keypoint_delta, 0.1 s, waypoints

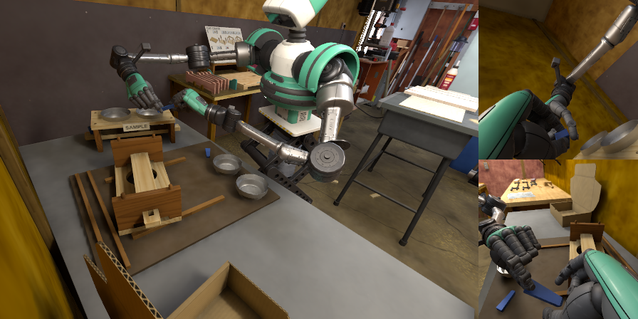R -245 317 790, 62 78 7, 23 -10 -97, 21, tips 16 21 125, 15 72 126, 7 43 72, -10 42 62, -22 40 57. L -199 308 802, -86 46 22, 43 89 -15, 0, tips 15 -36 124, 16 -57 125, 7 -45 63, -10 -42 56, -22 -42 51. Base. Camera 502, 6 53 84, 99 -11 0

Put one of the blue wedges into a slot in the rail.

R500500500502500496500501505t500499500i500500500m500500501r500500501l501500501 L520491498502503499498495500t501486495i502514494m500500500r500499500l501501500 B500500500
